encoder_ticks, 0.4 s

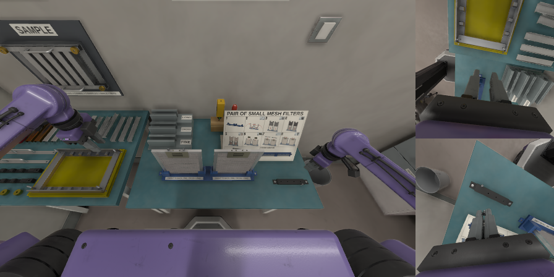R joints 129 103 41 116 -70 -101 12, 376 -458 869, 1 1 -100, -60 80 0, 8. L joints 127 91 63 117 -43 -124 -20, 402 415 1011, 0 0 -100, 100 0 0, 26. Torso joints 746. Base. Head 0 55. Camera 122 0 1451, 57 0 -82, 0 -100 0
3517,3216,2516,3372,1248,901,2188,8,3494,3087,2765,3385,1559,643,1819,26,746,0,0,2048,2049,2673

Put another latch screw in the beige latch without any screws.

3525,3175,2704,3423,1497,651,2487,0,3494,3086,2765,3384,1558,644,1817,26,746,0,0,2048,2048,2673
